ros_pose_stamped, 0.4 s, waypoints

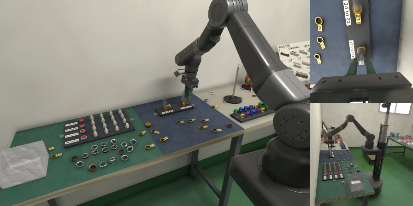R 682 55 868, -1 9 -100, 99 12 0, 24. Base. Camera -235 500 1358, 86 -23 -47, -27 -96 -3
pose: {position: {x: 0.6820, y: 0.0546, z: 0.8678}, orientation: {x: -0.664, y: -0.747, z: -0.028, w: 0.033}}
gripper: {position: 0.0238}
base: {forward: 0.0000, left: 0.0000, turn_left: 0.000}

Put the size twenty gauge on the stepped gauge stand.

pose: {position: {x: 0.6653, y: 0.0538, z: 0.9426}, orientation: {x: -0.670, y: -0.741, z: -0.029, w: 0.032}}
base: {forward: 0.0000, left: 0.0002, turn_left: 0.000}
